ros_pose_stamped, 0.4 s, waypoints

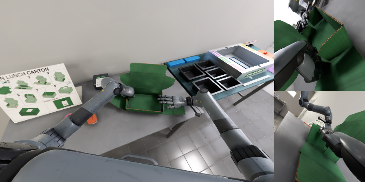R 500 -157 807, -2 59 -81, -2 81 59, 30, tips 58 103 73, 34 147 91, 6 153 101, -22 144 97. L 536 125 838, 35 4 -94, -12 99 0, 0, tips 16 -35 107, 24 -49 108, 6 -46 61, -14 -43 56. Base. Head 8 52. Camera 122 10 1447, 61 9 -79, 14 -99 0
right_pose: {position: {x: 0.4997, y: -0.1570, z: 0.8073}, orientation: {x: 0.014, y: -0.951, z: -0.308, w: 0.005}}
right_gripper: {position: 0.0300}
right_thumb: {thumb_x: 0.0577, thumb_y: 0.1033, thumb_z: 0.0735}
right_index: {index_x: 0.0339, index_y: 0.1469, index_z: 0.0910}
right_middle: {middle_x: 0.0056, middle_y: 0.1528, middle_z: 0.1013}
right_ring: {ring_x: -0.0219, ring_y: 0.1442, ring_z: 0.0972}
left_pose: {position: {x: 0.5358, y: 0.1253, z: 0.8379}, orientation: {x: -0.057, y: 0.982, z: 0.012, w: 0.177}}
left_gripper: {position: 0.0000}
left_thumb: {thumb_x: 0.0159, thumb_y: -0.0349, thumb_z: 0.1071}
left_index: {index_x: 0.0241, index_y: -0.0491, index_z: 0.1077}
left_middle: {middle_x: 0.0056, middle_y: -0.0456, middle_z: 0.0605}
left_ring: {ring_x: -0.0135, ring_y: -0.0426, ring_z: 0.0564}
base: {forward: 0.0000, left: 0.0000, turn_left: 0.000}
head: {pan: 0.141, tilt: 0.909}

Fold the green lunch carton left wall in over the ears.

right_pose: {position: {x: 0.5132, y: -0.1576, z: 0.7873}, orientation: {x: 0.015, y: -0.954, z: -0.298, w: 0.004}}
right_gripper: {position: 0.0263}
right_thumb: {thumb_x: 0.0573, thumb_y: 0.1042, thumb_z: 0.0741}
right_index: {index_x: 0.0329, index_y: 0.1377, index_z: 0.1017}
right_middle: {middle_x: 0.0056, middle_y: 0.1522, middle_z: 0.1018}
right_ring: {ring_x: -0.0220, ring_y: 0.1438, ring_z: 0.0973}
left_pose: {position: {x: 0.5352, y: 0.1267, z: 0.8283}, orientation: {x: -0.057, y: 0.984, z: 0.012, w: 0.169}}
left_thumb: {thumb_x: 0.0190, thumb_y: -0.0445, thumb_z: 0.1036}
left_index: {index_x: 0.0234, index_y: -0.0430, index_z: 0.1033}
left_middle: {middle_x: 0.0056, middle_y: -0.0448, middle_z: 0.0635}
left_ring: {ring_x: -0.0134, ring_y: -0.0426, ring_z: 0.0563}
base: {forward: 0.0001, left: 0.0000, turn_left: 0.000}
